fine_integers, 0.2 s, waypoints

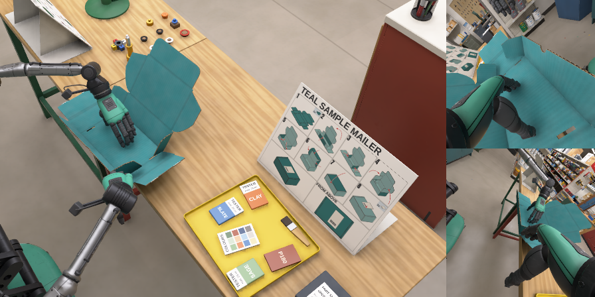R 458 -275 947, 2 7 -100, 31 95 7, 96, tips 15 -13 123, 21 105 124, 4 106 125, -13 106 121, -28 104 102. L 608 34 835, 1 -2 -100, 0 100 -2, 96, tips 15 9 122, 21 -106 124, 4 -107 125, -12 -107 122, -28 -105 102. Base. Camera 274 -983 2048, 38 49 -79, 79 -61 0
45846,-27509,94729,4953,30960,1119,9600,1512,-1251,12266,2114,10520,12388,396,10621,12492,-1266,10645,12144,-2824,10417,10215,60771,3370,83546,-13,31344,-338,9600,1523,922,12239,2089,-10554,12427,415,-10660,12507,-1227,-10696,12163,-2761,-10486,10172,0,0,0

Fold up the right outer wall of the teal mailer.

48255,-23942,95102,3797,31226,966,8240,1511,-211,12463,2115,9538,12583,396,9439,12549,-1265,9456,12146,-2776,9654,10626,60516,3679,85891,196,31450,-158,9600,1534,909,12313,2104,-10597,12412,630,-10247,12661,-1274,-10775,12140,-2782,-10523,10177,-33,19,4
